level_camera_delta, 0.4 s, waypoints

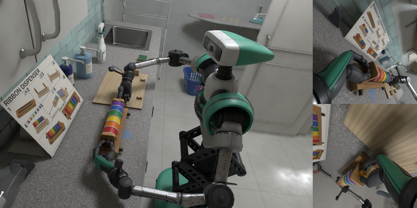R -105 740 996, -4 0 -100, -11 99 0, 19, tips 14 30 125, 24 65 125, 7 63 126, -10 43 57, -21 41 52. L -116 738 683, 4 1 100, 99 -11 -4, 18, tips 15 -30 124, 24 -62 126, 6 -64 126, -10 -42 58, -22 -41 53. Base. Camera 1725, 8 59 80, 99 -13 0

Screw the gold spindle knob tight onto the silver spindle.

R500500500500500500498t501500500r500499500l500500500 L500500500500500500498t500500500i500500500m500500500r500500500l501500500 B500500500
